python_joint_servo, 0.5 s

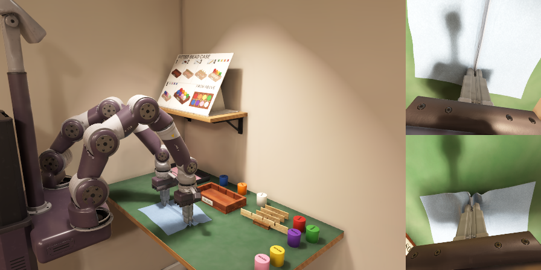R joints 9 18 28 105 0 29 -96, 405 -241 15, -1 0 -100, -100 5 1, 2. L joints -36 36 14 92 0 38 123, 415 -64 14, 1 0 -100, -100 5 -1, 2. Torso joints 561. Base. Camera -219 -1086 613, 62 75 -24, 77 -64 0
right.servo_j([0.149, 0.317, 0.492, 1.833, -0.002, 0.504, -1.667])
right.gripper.move(0.002)
left.servo_j([-0.621, 0.629, 0.241, 1.601, -0.005, 0.660, 2.147])
left.gripper.move(0.002)
torso.move(0.561)
base.move(0.000, 0.000, 0.000)

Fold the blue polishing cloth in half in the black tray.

right.servo_j([0.150, 0.325, 0.495, 1.829, 0.000, 0.499, -1.670])
right.gripper.move(0.011)
left.servo_j([-0.621, 0.630, 0.241, 1.600, -0.005, 0.661, 2.148])
left.gripper.move(0.000)
